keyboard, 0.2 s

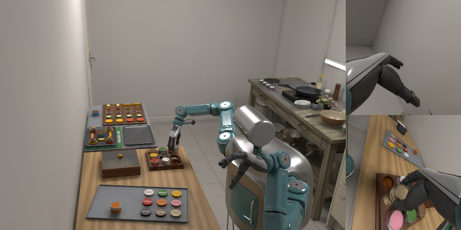R 37 967 1824, 0 100 0, -49 0 -87, 43, tips 15 17 124, 24 75 125, 6 75 125. L 195 591 931, -76 46 -47, 38 89 27, 96, tips 15 12 123, 21 -106 124, 4 -106 125. Base. Camera 1059, 1 38 92, 100 -3 0

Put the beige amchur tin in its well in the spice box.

R> f16 x15
